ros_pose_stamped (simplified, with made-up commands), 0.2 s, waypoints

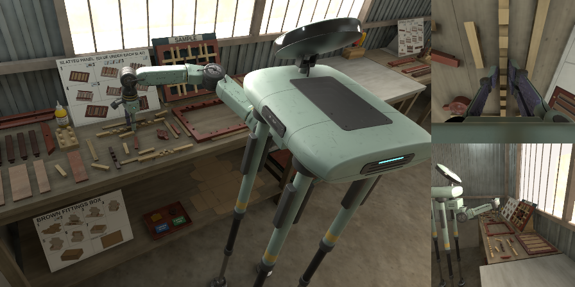R 599 499 22, 0 0 -100, 98 21 0, 22. Base. Camera -547 612 861, 70 -34 -63, -35 -93 11
pose: {position: {x: 0.5986, y: 0.4990, z: 0.0219}, orientation: {x: 0.629, y: 0.777, z: 0.000, w: 0.001}}
gripper: {position: 0.0216}
base: {forward: 0.0000, left: 0.0000, turn_left: 0.000}

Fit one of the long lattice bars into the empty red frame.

pose: {position: {x: 0.5987, y: 0.4992, z: 0.0225}, orientation: {x: 0.625, y: 0.781, z: 0.001, w: 0.000}}
gripper: {position: 0.0000}
base: {forward: -0.0005, left: 0.0001, turn_left: 0.000}
